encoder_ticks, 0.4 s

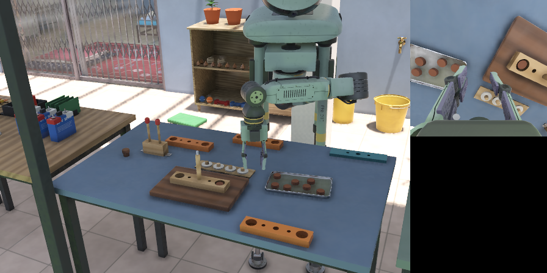R joints -46 109 80 111 -111 -92 -79, 659 -97 113, 1 0 -100, 21 -98 0, 45. Torso joints 589. Base. Camera 1984 62 826, -88 -22 -42, -21 98 -6
1522,3286,2954,3308,786,998,1151,45,589,0,0,2048

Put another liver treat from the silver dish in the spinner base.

1332,3237,2928,3417,811,986,1281,39,589,0,0,2048
